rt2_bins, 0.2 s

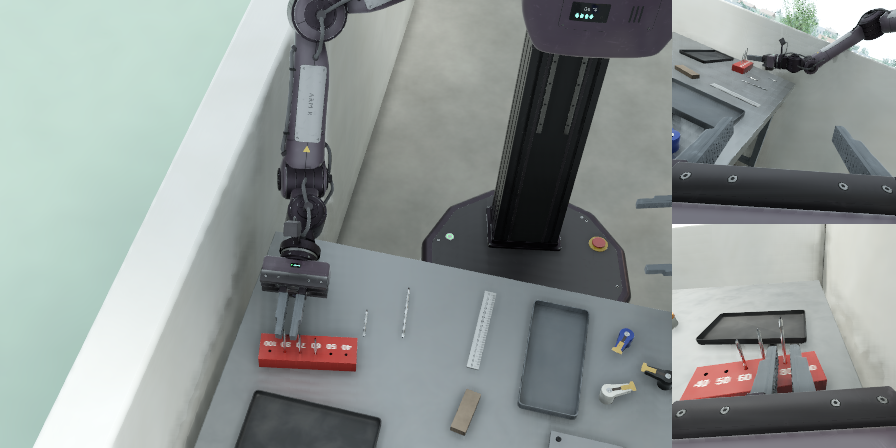R 630 -517 54, 97 -8 -22, -8 -100 0, 13. L 438 79 111, 3 -99 -11, -97 -6 25, 110. Camera 1531 -391 1437, -63 -3 -77, -6 100 1

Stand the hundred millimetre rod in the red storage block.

0 120 135 132 133 153 133 226 128 128 128 128 128 128 0
